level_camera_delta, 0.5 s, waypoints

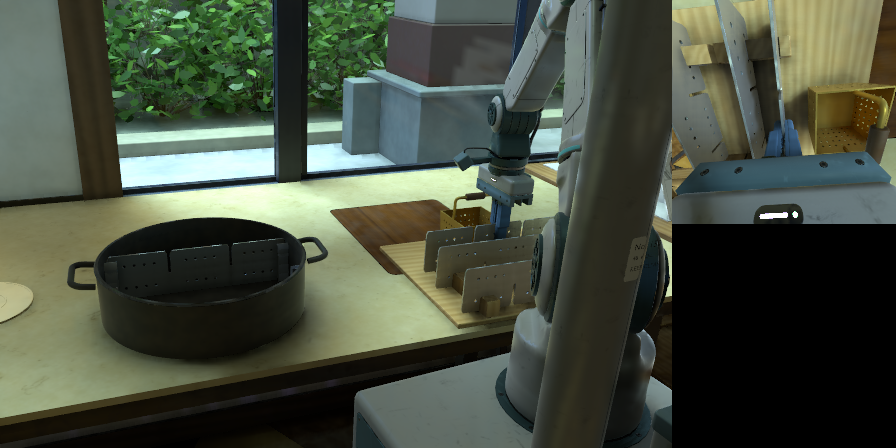R 312 456 1099, 0 100 0, -34 0 94, 3. Camera 535, 1 37 93, 100 -2 0

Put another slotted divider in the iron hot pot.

R473406489500501501497
